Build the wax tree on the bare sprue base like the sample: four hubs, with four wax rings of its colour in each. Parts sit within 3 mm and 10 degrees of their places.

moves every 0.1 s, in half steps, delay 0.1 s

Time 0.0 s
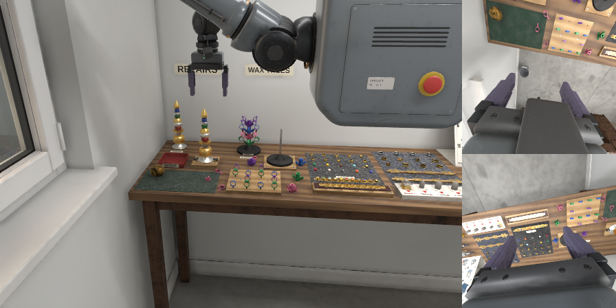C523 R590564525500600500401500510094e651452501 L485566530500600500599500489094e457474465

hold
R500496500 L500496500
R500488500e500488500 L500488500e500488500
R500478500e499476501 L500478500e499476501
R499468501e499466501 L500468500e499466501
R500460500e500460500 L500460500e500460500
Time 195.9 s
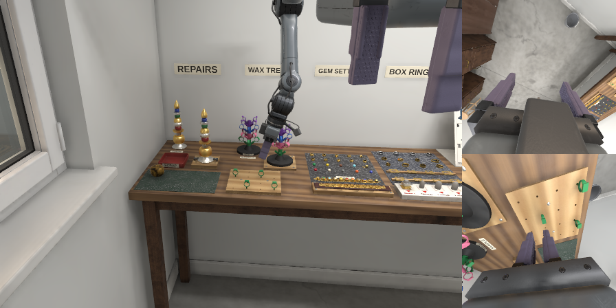C523 R533636560467595500484495401019e557500592 L540517328500600500475500597094e611425324

R497530492506494505500
R494516500503498503500
R497508500
hold
hold
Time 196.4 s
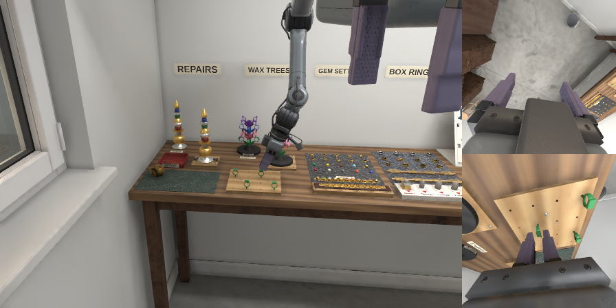C523 R534644557463593504489500401019e564510587 L541517328500600500475500597094e611425324

hold
R500500500
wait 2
R494512500500498500500
R489524501
R489528501
R492522500500500500490
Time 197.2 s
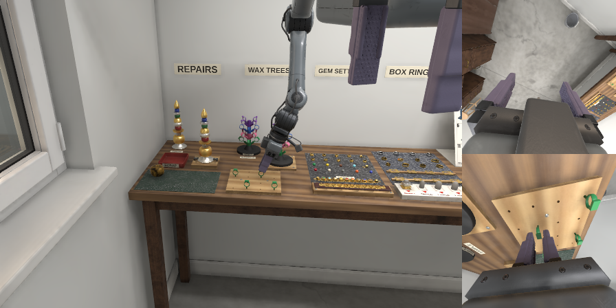C523 R532646557463593503490500401019e564512586 L540517328500600500475500597094e611425324

R496512502
hold
R500500500
hold
hold
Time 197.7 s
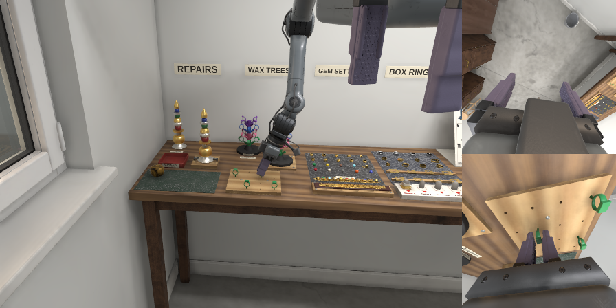C523 R531649557463593503490499401011e565515584 L541517328500600500475500597094e611425324

R500498500
R500488500
R502476504501500499500
R505474518501500493500
R507478536498498485500
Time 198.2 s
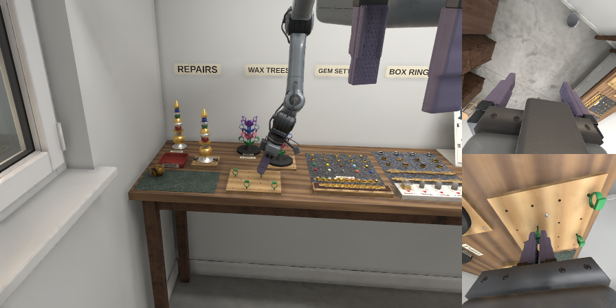C523 R531647557463593504490500401010e564512586 L541517328500600500475500597094e611425324

R504482561496496472500
R498484582494494459500
R495484592493492451500
R496484596493492445500
R508480596493494442500
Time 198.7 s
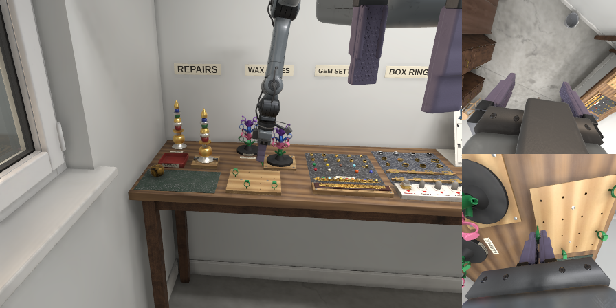C523 R532642575492600499494498400010e551499592 L540517329500600500475500597094e611425324

R519476593492494444500
R536480576490496448500
R545488554492496455500
R539500525493496469500
R526510504496498483500
